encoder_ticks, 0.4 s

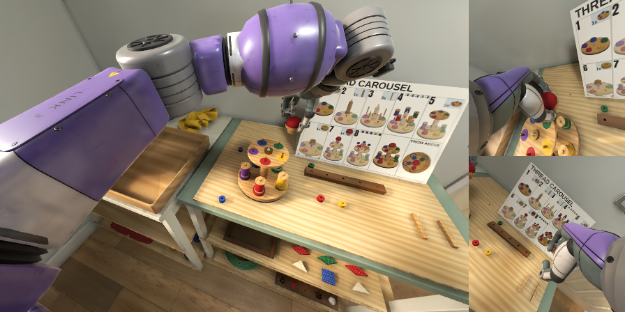R joints 101 72 -43 105 -102 82 -161, 534 -345 231, 0 0 -100, 99 17 0, 12, tips 17 28 106, 18 66 108, 6 43 74, -10 40 66. L joints 131 8 -87 78 60 -104 100, 610 -3 205, 1 0 -100, -81 -59 -1, 39, tips 15 -20 124, 24 -74 125, 6 -74 125, -10 -43 56. Torso joints 335. Base. Head 20 43. Camera 189 28 440, 69 24 -68, 33 -94 0
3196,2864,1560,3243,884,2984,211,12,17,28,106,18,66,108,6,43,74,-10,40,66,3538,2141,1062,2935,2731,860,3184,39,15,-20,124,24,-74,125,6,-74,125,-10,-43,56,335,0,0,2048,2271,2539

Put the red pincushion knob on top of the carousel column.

3207,2862,1557,3240,886,2990,211,12,17,27,106,17,66,108,6,43,74,-10,40,66,3647,2293,974,3212,2866,889,3281,25,16,-36,120,23,-64,123,6,-66,122,-10,-43,56,331,0,0,2048,2270,2539
